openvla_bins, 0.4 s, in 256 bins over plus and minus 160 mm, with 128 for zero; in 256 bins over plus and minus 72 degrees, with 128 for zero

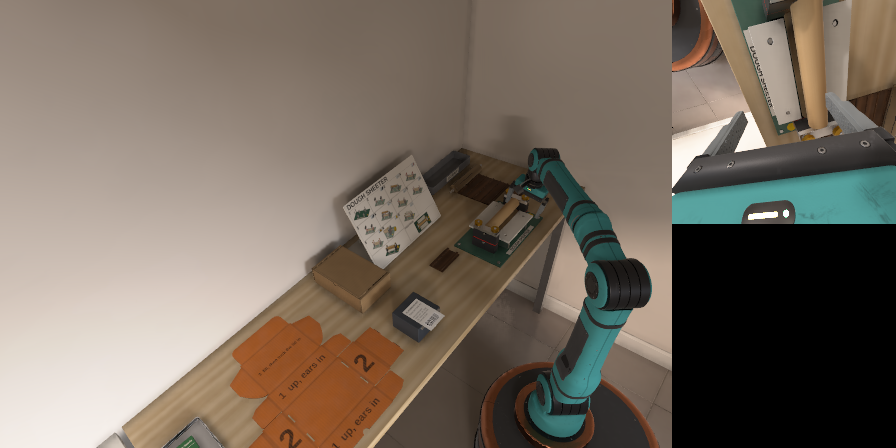R 703 -65 1659, 0 67 74, -72 -51 46, 110. Base. Camera 1269, -13 -75 -64

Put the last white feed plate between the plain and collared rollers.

146 60 117 119 135 121 254 128 128 128
